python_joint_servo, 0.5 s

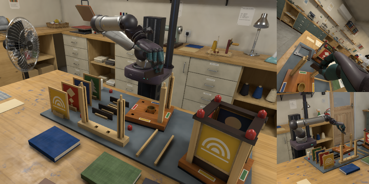R joints 34 58 99 92 -44 44 -19, 501 309 240, 10 27 -96, 24 93 29, 0, tips 15 41 124, 24 55 125, 7 55 125, -10 43 56, -22 41 51. Torso joints 615. Base. Camera 1188 608 493, -79 -44 -44, -50 86 5
arm.servo_j([0.591, 1.008, 1.726, 1.601, -0.759, 0.772, -0.330])
arm.gripper.move(0.000)
arm.move_thumb(0.015, 0.041, 0.124)
arm.move_index(0.024, 0.055, 0.125)
arm.move_middle(0.007, 0.055, 0.125)
arm.move_ring(-0.010, 0.043, 0.056)
arm.move_little(-0.022, 0.041, 0.051)
torso.move(0.615)
base.move(0.000, 0.000, 0.000)

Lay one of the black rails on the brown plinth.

arm.servo_j([0.380, 1.210, 1.817, 1.388, -0.673, 0.996, -0.689])
arm.move_thumb(0.023, 0.089, 0.090)
arm.move_index(0.017, 0.029, 0.111)
arm.move_middle(0.004, 0.031, 0.109)
arm.move_little(-0.021, 0.040, 0.051)
